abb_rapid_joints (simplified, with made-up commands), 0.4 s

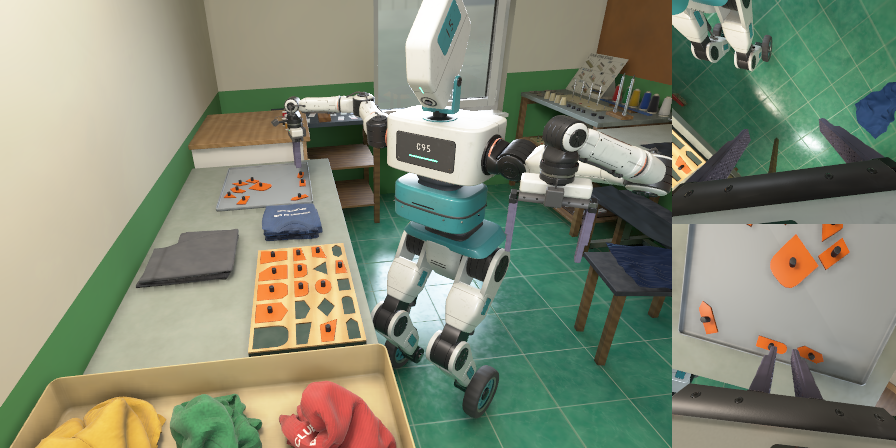R joints 83 132 -87 76 -85 89 -25, 9 -743 868, 1 1 -100, -52 -85 -1, 27. L joints 162 84 -132 113 -72 115 -129, 320 430 1015, 0 0 -100, -35 94 0, 128. Torso joints 280. Base. Camera 1216 702 1529, -62 -63 -46, -70 72 -4
T_ROB_R: MoveAbsJ [83.3,132.4,-86.7,75.9,-84.5,89.4,-24.9], v10, fine, tool0;
T_ROB_R: g_MoveTo 26.6;
T_ROB_L: MoveAbsJ [161.7,84.5,-131.9,113.0,-72.3,114.7,-129.3], v10, fine, tool0;
T_ROB_L: g_MoveTo 128.0;
Set_torso [279.7];
Set_base [0.0,0.0,0.0];

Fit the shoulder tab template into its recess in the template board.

T_ROB_R: MoveAbsJ [87.6,127.3,-93.7,57.4,-85.7,85.9,-40.4], v200, fine, tool0;
T_ROB_L: MoveAbsJ [161.7,84.3,-131.9,112.8,-72.2,114.8,-129.3], v10, fine, tool0;
Set_torso [278.6];
